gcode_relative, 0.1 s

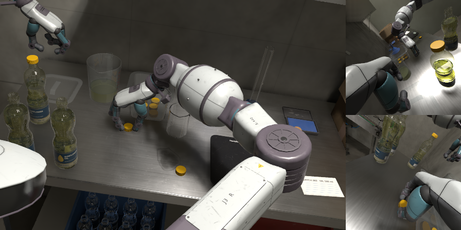R 787 -137 21, 0 1 -100, 1 100 1, 25, tips 21 32 153, 30 75 155, 6 79 154. L 923 156 169, 4 0 -100, 0 100 0, 19, tips 24 -31 133, 25 -86 135, 9 -55 92. Camera -135 -264 817, 79 -1 -62, 8 -99 13

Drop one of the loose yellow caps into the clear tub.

T1 G91 G1 X0.0 Y0.0 Z0.0 A0.0 B0.0 C0.0 S7.9
T1 M100 (thumb) 0.0 2.1 -0.5
T1 M100 (index) 0.0 -1.7 -0.5
T2 G91 G1 X0.0 Y0.0 Z0.0 A0.0 B0.0 C0.0 S19.5
